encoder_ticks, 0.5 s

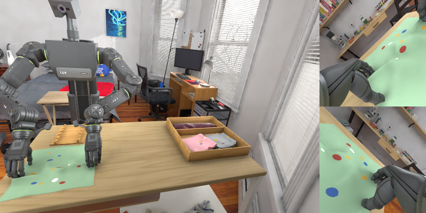R joints 52 19 -63 70 24 -62 51, 645 -91 13, 2 -1 -100, 100 0 2, 51, tips 13 8 104, 17 71 106, 3 71 105, -11 72 102, -22 71 93. L joints 64 31 -86 78 34 -55 64, 630 138 13, 2 1 -100, -100 0 -2, 56, tips 12 -5 105, 18 -73 106, 4 -74 105, -11 -74 102, -23 -73 92. Torso joints 728. Base. Camera 1226 242 499, -89 27 -37, 25 96 8
2641,2261,1332,2845,2316,1342,2627,51,13,8,104,17,71,106,3,71,105,-11,72,102,-22,71,93,2774,2397,1074,2934,2440,1421,2774,56,12,-5,105,18,-73,106,4,-74,105,-11,-74,102,-23,-73,92,728,0,0,2048

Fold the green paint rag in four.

2639,2257,1331,2832,2315,1350,2625,52,13,7,104,18,71,106,3,72,105,-11,72,102,-23,74,91,2772,2393,1073,2925,2441,1426,2771,27,13,-16,105,18,-65,106,4,-66,105,-11,-63,102,-23,-65,91,728,0,0,2048
